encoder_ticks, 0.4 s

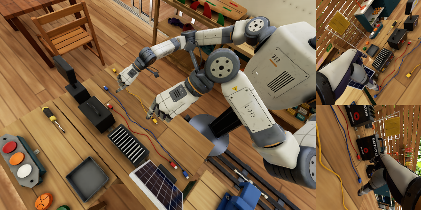R joints 45 44 -41 80 44 -46 -29, 716 -354 113, 42 -38 -82, 74 67 7, 72, tips 15 -12 123, 16 105 124, 6 44 74, -10 40 66, -22 39 60. L joints 91 11 -64 78 52 -98 57, 642 -4 374, 0 0 -100, -100 0 0, 72, tips 15 12 123, 16 -105 124, 6 -44 74, -10 -40 66, -21 -39 60. Torso joints 765. Base. Camera 779 163 791, -26 -41 -87, -92 38 9
2561,2553,1581,2957,2549,1521,1723,72,15,-12,123,16,105,124,6,44,74,-10,40,66,-22,39,60,3088,2168,1316,2940,2638,934,2698,72,15,12,123,16,-105,124,6,-44,74,-10,-40,66,-21,-39,60,765,0,0,2048

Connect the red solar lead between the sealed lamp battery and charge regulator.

2620,2522,1477,2904,2508,1593,1665,72,15,-12,123,16,106,124,6,43,75,-10,40,66,-21,39,59,3088,2168,1316,2940,2638,934,2698,72,15,12,123,16,-106,124,7,-43,75,-10,-40,66,-22,-39,60,765,0,0,2048
